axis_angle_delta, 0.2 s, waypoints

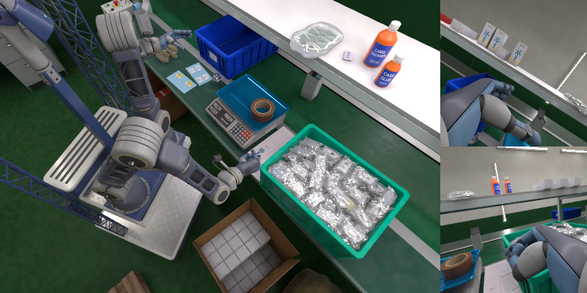R 624 150 258, -15 90 -42, 93 27 26, 0, tips 18 37 68, 15 40 105, 5 36 62, -8 34 56. L 204 499 410, 99 11 -11, 11 -99 -6, 81, tips 13 10 103, 18 -89 104, 3 -89 105, -11 -90 102. Camera 706 -288 1036, -23 46 -86, 93 37 -5

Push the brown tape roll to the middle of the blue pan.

right position: -0.1 4.0 -1.3; rotation: -0.45 -0.70 0.55 9.0; thumb: 0.0 0.0 0.0; index: 0.0 0.1 0.0; middle: 0.0 0.0 0.0; ring: 0.0 0.0 0.0
left position: 0.0 0.0 0.0; rotation: 0.33 -0.94 -0.12 0.1
